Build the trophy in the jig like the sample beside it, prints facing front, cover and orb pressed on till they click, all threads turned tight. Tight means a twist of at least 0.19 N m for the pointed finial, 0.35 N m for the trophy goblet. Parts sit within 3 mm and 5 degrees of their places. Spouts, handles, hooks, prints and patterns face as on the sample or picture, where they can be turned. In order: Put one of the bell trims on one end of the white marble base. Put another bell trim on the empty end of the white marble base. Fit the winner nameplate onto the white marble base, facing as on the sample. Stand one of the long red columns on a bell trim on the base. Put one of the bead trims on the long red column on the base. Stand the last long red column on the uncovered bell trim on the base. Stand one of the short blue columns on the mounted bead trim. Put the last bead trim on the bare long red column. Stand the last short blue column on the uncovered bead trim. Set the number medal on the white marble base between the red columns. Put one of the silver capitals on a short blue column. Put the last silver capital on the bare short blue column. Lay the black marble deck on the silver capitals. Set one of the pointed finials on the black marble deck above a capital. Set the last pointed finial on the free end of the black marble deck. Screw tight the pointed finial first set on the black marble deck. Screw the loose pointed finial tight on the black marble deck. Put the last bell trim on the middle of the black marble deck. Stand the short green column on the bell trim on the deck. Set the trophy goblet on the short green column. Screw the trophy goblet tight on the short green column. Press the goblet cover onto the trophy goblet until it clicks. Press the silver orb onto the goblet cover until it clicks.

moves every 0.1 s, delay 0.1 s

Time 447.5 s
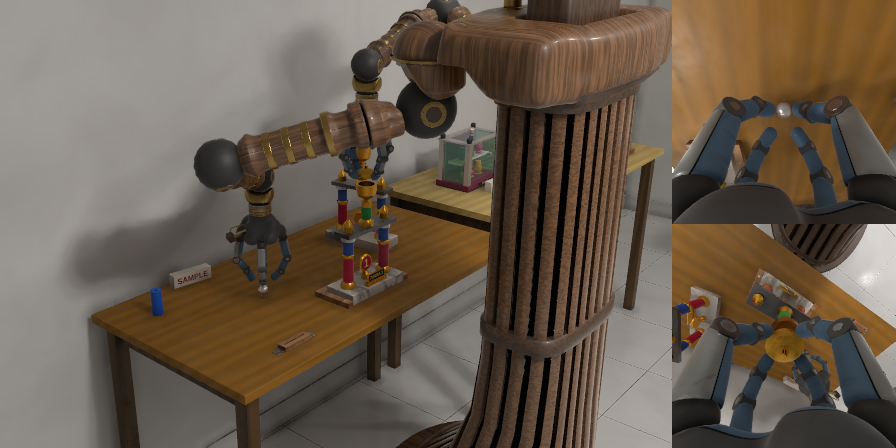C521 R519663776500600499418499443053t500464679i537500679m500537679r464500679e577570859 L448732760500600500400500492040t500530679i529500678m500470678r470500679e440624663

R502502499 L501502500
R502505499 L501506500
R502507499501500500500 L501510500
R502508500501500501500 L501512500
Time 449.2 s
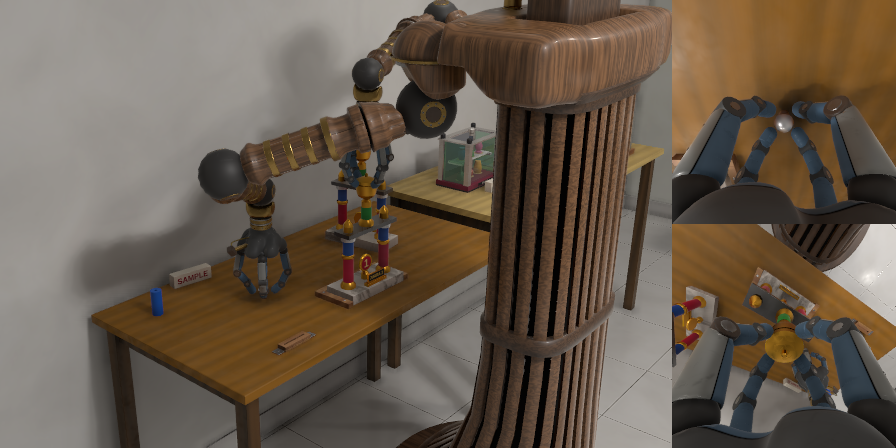C521 R519668776499600500417499443051t500465678i536500678m500536678r465500678e576573859 L448742760500600500400500492040t500530679i529500678m500470678r470500679e441630664

R502504500m499460476r539499477
R501504500
R501505500
R501506500
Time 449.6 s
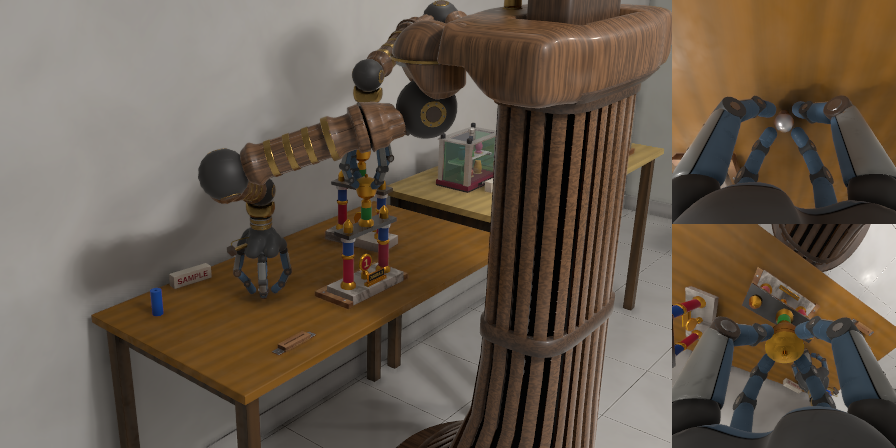C521 R519669776499600500418499443049t500466678i535500678m500535678r466501678e576574859 L448742760500600500400500492040t500530679i529500678m500470678r470500679e441630664

R501507500
hold
hold
hold
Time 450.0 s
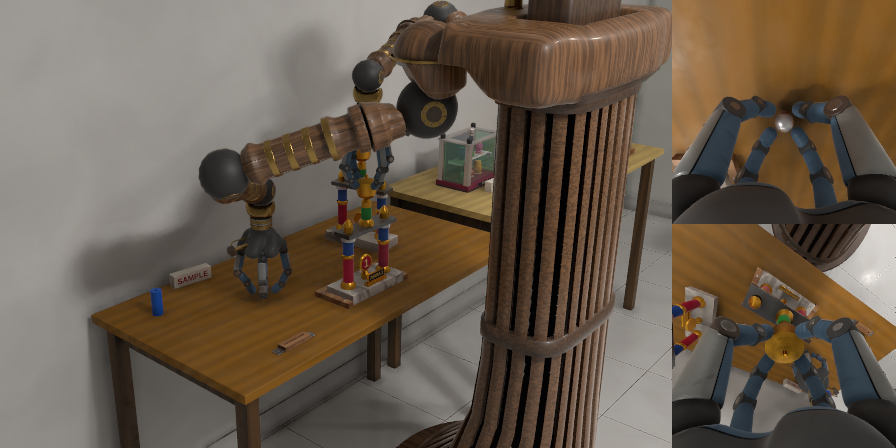C521 R519670776499600500418499443049t500466678i535500677m500535677r466500678e575574859 L448742760500600500400500492040t500530679i529500678m500470678r470500679e442630665

R501504500
R501502500
R501499500e501498500
R501498500
R501497500
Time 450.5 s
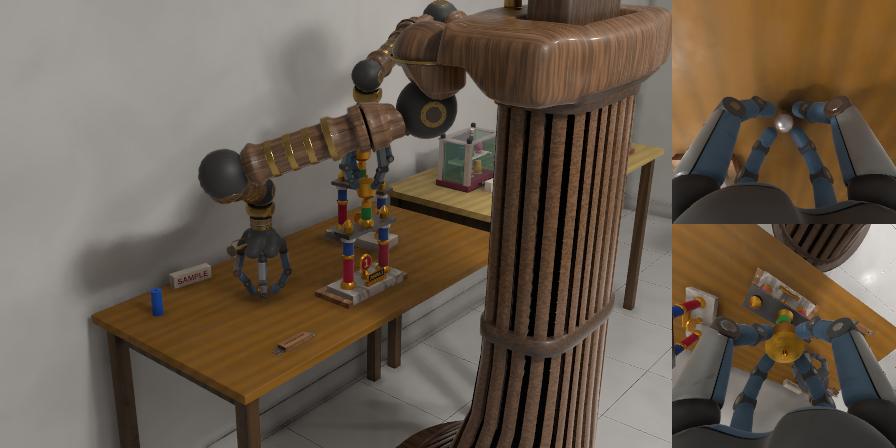C521 R519669776500600500418500443049t500466678i535500678m500535678r466500678e575574859 L448742760500600500400500492040t500530679i529500678m500470678r470500679e442630664

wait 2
Lt500495500i496500500m500504500r505500500
hold
Lt500494500i496500500m500504500r505500500
Lt500494500i496500500m500505500r505500500
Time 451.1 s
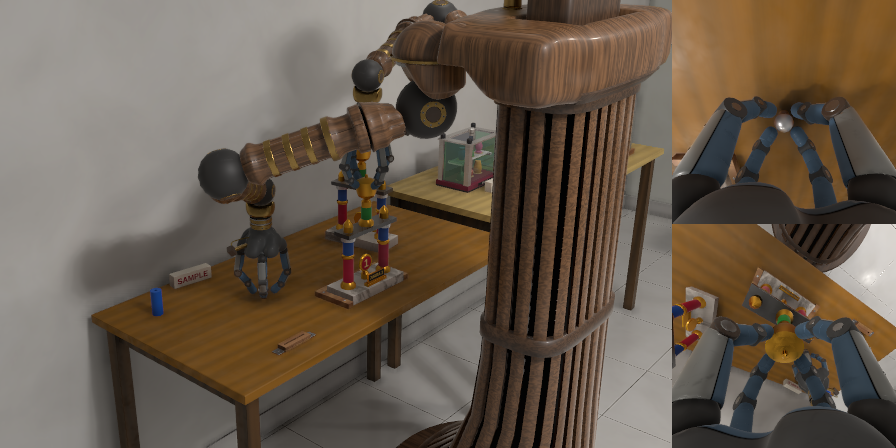C521 R519669776500600500418500443049t500466678i535500678m500535678r466500678e575573859 L448742760500600500400500492034t500527679i527500679m500473679r473500679e441630664

Lt500495500i496500500r505500500
Lt500494500i496500500m500505500r505500500
Lt500499500i495500500m500500499r506500500
Lt500497499i498500499m500503499r503500499
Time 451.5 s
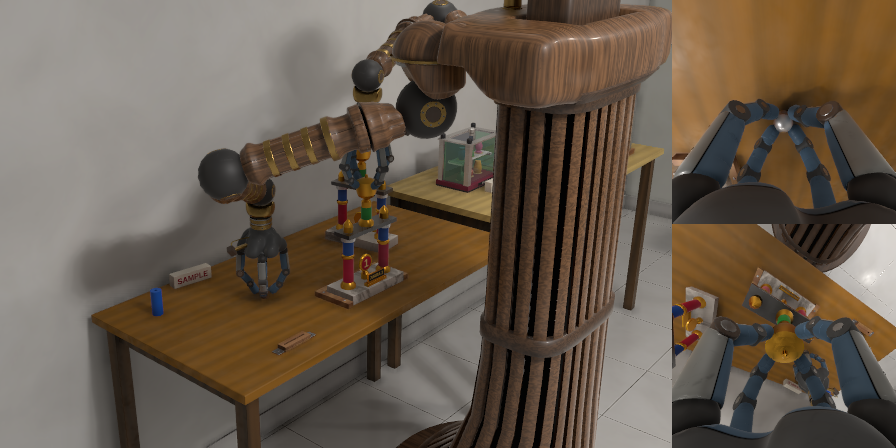C521 R519669776500600500418500443049t500466678i535500678m500535678r466500678e575573859 L448742760500600500400500492026t500521680i524500679m500476679r477500679e441630664

Lt500496497i496500497m500506497r505500497
hold
hold
Lm499505498
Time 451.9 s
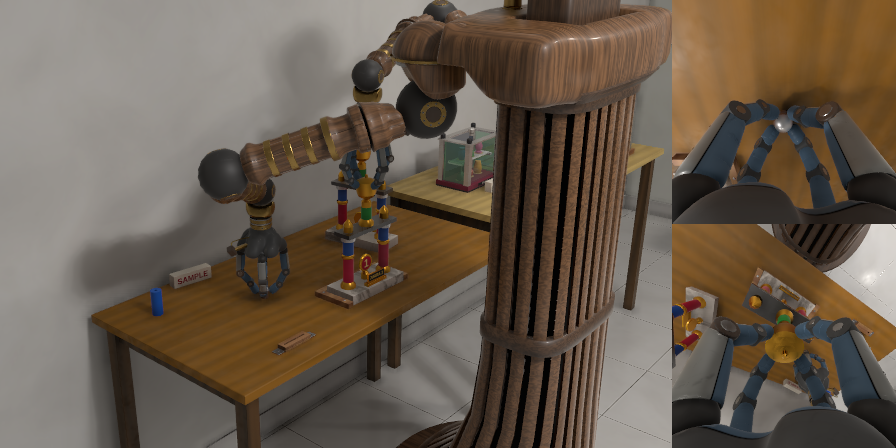C521 R519669776500600500418500443049t500466678i535500678m500535678r466500678e575573859 L448742760500600500400500492025t500521679i523500678m500476679r478500679e441630664

hold
hold
R501499500t500515493i478500490m500478490r521500490 L501495500
Rt500499500i499500500m500499500r501500500 L501489500e497491502
Ri501500500m500501500r499500500 L501480500e496487501
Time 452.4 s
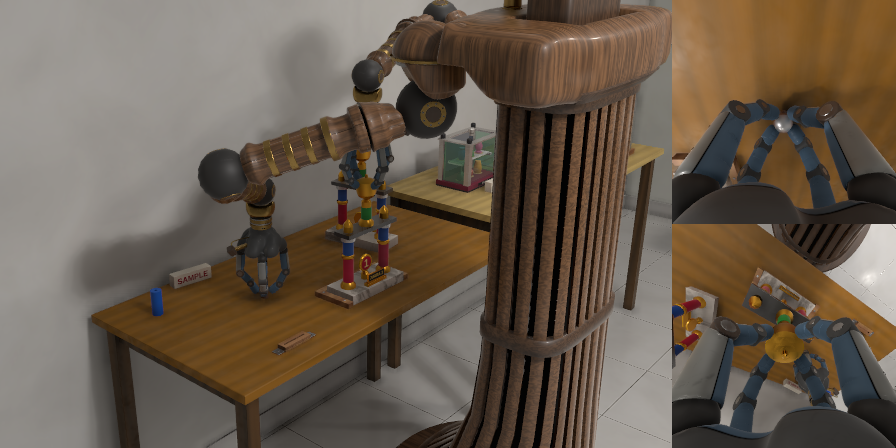C521 R519669776500600500418500443050t500466678i535500678m500535678r466500678e575573859 L448741760500600500400500492025t500521679i523500678m500476679r478500679e441630664

R502500500t500499500i501500500m500501500r499500500 L503472500e496486499
Rt500499499i501500499m500501499r499500499 L505464500e496483498
R502499500t500498500i502500500m500502500r498500500 L507460501e495479499
R502494500t500497500i503500500m500503500r497500500 L509458502
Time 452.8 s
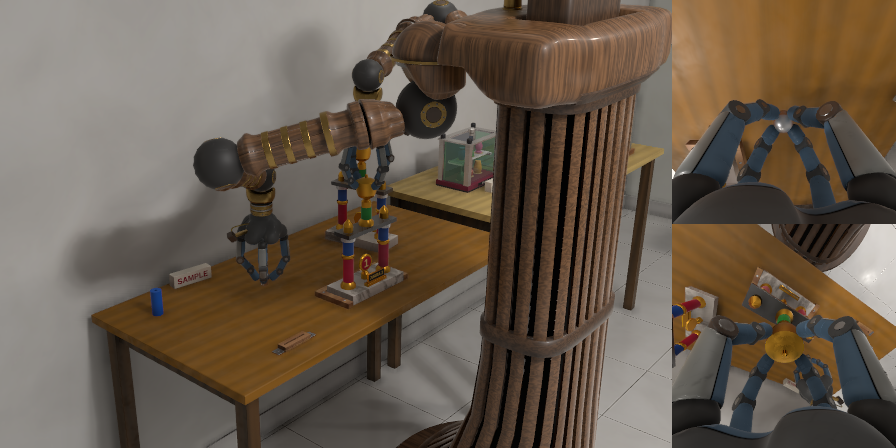C521 R519669776499600500417499444055t500463678i538499678m501538678r463500678e576573859 L449729760499600500400500492025t500521679i523500678m500476679r478500679e440622663

R501487500m500503500 L512458503
R501478500500499500500t500498500m500502500r497500500 L515459503
R502472501500497500500t500498500r497500500e507484499 L517461503
R506474507500494500500i501501500 L520462504
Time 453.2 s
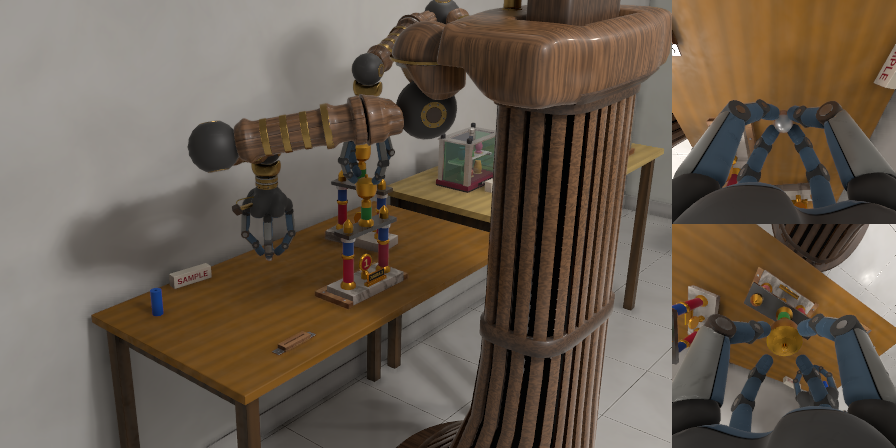C521 R519664776499600500418499443061t500460678i541499678m501541678r461500678e577571859 L454711761499600500400499492025t500521679i523500678m500476679r478500679e438613662

R511480515500491500500t500498501m499501501 L522462504e497479508
R517487526500488500500 L524464505
R522492535500485500500r499500501e543502517 L525465506
R524497539500484500500i501500501e547505517 L527466506t500497499i497499499r505501497
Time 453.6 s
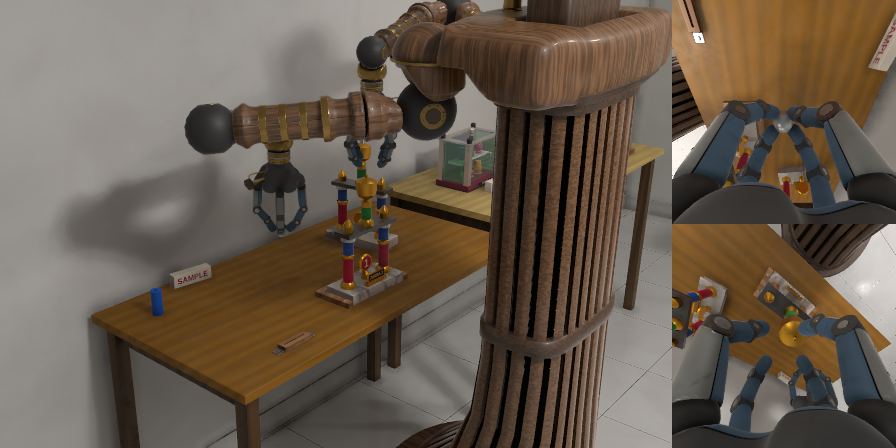C521 R522655782499600500426499433064t500458679i541500678m500542679r458500678e587567863 L462695763499600500400499492025t500521679i523500678m500476679r478500679e437604664

R524501538500483500500e546508514 L529467506
R524503536501483499500 L530469505
R523504535501483499500 L530470505
R522505534501482500500 L530471506
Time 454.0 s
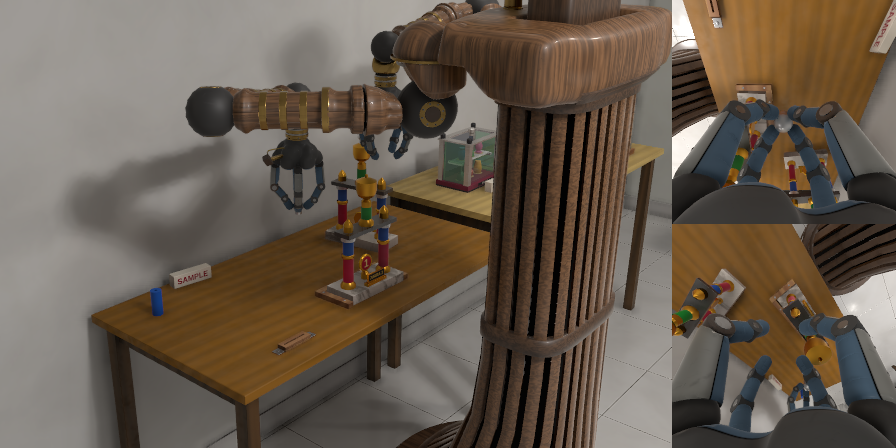C521 R532655799499600499446499416064t500458679i543500679m500542679r457500679e608569870 L475681766499600500400499492025t500521679i523500678m500476679r478500679e436596670

R521506534501482500500e541510505 L532472506
R521507534501483499500e539508503 L533473506
R521507534501483499500e539510501 L533474506e502484526
R521508534501482500500e539512500 L534474506e505485527
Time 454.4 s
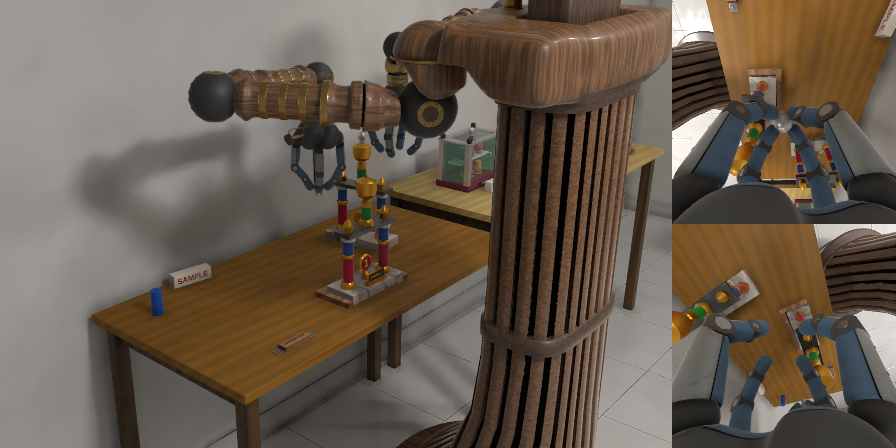C521 R541658815500600499471499404064t500458679i543500679m500542679r457500679e628574872 L488668769499600500400499492025t500521679i523500678m500476679r478500679e437590679

R521510534501482500500e538512498 L535475506e505487529
R522512534501483500500e536512497 L535478506e507489529
R522514534501483500500e534512495 L534480506e507489529
R520516532500484500500e530513495 L531483505e509490528
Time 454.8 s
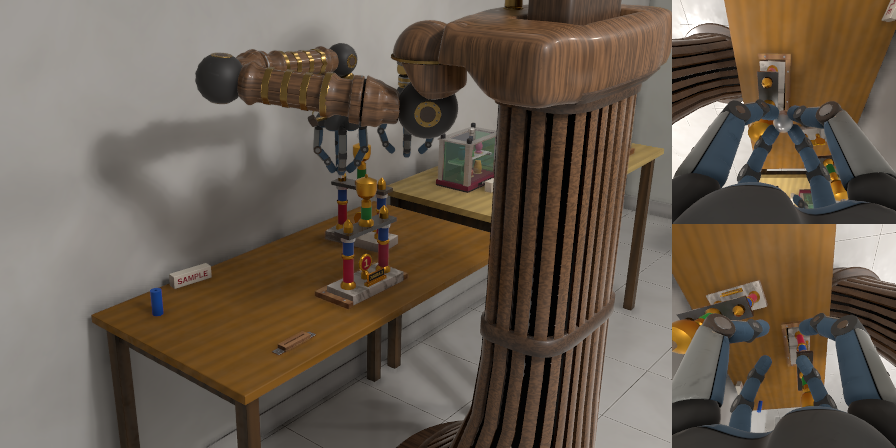C521 R549662829500600500494500400064t500458679i543500679m500542679r457500679e646580872 L501659772499600500400499492025t500521679i523500678m500476679r478500679e439583691

R518517529501486500500 L528487504e508494525
R513517521501489500500 L523493503e506498520
R508517513501492500500 L517498502500500499500e505498515
R504513506501495500500 L509502500e503501509
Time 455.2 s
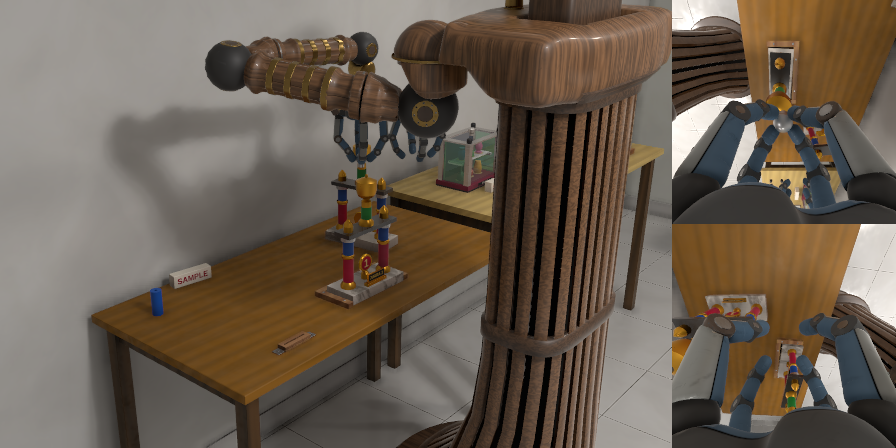C521 R558670844500600499519499402064t500458679i543500679m500542679r457500679e658585869 L516652775499600500400499492025t500521679i523500678m500476679r478500679e442579702

R502508501501497500500 L504504499
R500503498
hold
hold
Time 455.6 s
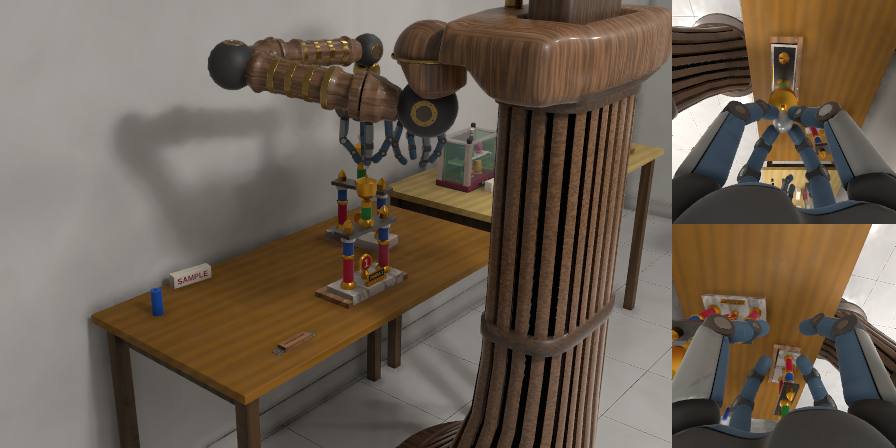C521 R559675846500600500525500403064t500458679i543500679m500542679r457500679e660588869 L519653776500600500400500492025t500521679i523500678m500476679r478500679e443579705

Li496500498m500506497r504500498
hold
hold
R500499498
